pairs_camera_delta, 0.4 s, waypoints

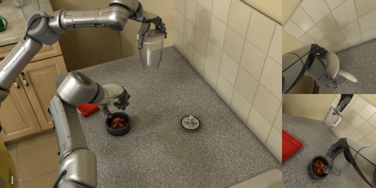R -88 55 962, 13 69 71, 70 -57 42, 36, tips 14 24 134, 25 76 136, 7 76 135, -11 44 71. L 40 -206 1073, 4 72 69, -74 49 -46, 98, tips 10 1 134, 26 -115 133, 8 -110 137, -10 -108 133. Base. Camera 768, -5 -74 -67

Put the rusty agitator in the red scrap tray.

R: position x=+3 y=+26 z=+22 grip=-16 thumb thumb_x=+1 thumb_y=+8 thumb_z=+1 index index_x=+0 index_y=-8 index_z=+0 middle middle_x=+0 middle_y=-9 middle_z=+0 ring ring_x=+0 ring_y=+0 ring_z=+0 | L: position x=+0 y=+0 z=+0 grip=-15 thumb thumb_x=-14 thumb_y=-48 thumb_z=-4 index index_x=-3 index_y=+23 index_z=+5 middle middle_x=+1 middle_y=+22 middle_z=+0 ring ring_x=+3 ring_y=+10 ring_z=+2 | base forward=+0 left=+0 turn_left=+0.0
